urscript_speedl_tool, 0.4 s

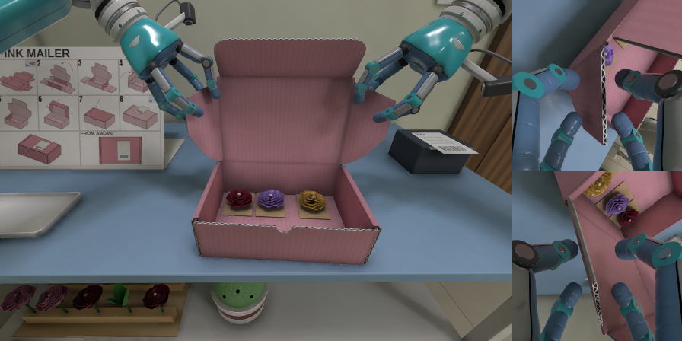R 186 96 344, -59 81 7, -81 -58 -6, 43, tips 0 -29 123, 29 0 123, 0 28 123, -28 0 123. L -90 94 356, 62 79 1, 79 -62 -5, 43, tips 0 29 123, 28 0 123, 0 -28 123, -28 0 123. Base. Head 0 32. Camera 287, 0 53 85, 100 0 0

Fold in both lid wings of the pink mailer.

speedl(in_tool([0.022, 0.033, 0.015, -0.30, -0.11, 1.15]), a=5) # right
rq_move(197) # right
set_thumb([0.000, 0.013, -0.004]) # right
set_index([-0.021, 0.000, -0.007]) # right
set_middle([0.000, -0.024, -0.008]) # right
set_ring([0.023, 0.000, -0.007]) # right
speedl(in_tool([-0.021, 0.027, 0.018, -0.27, 0.07, -1.00]), a=5) # left
rq_move(186) # left
set_thumb([0.000, -0.005, -0.003]) # left
set_index([-0.008, 0.000, -0.004]) # left
set_middle([0.000, 0.009, -0.003]) # left
set_ring([0.009, 0.000, -0.004]) # left
set_base([0.000, 0.000, 0.000])
set_head([0.00, 0.00])
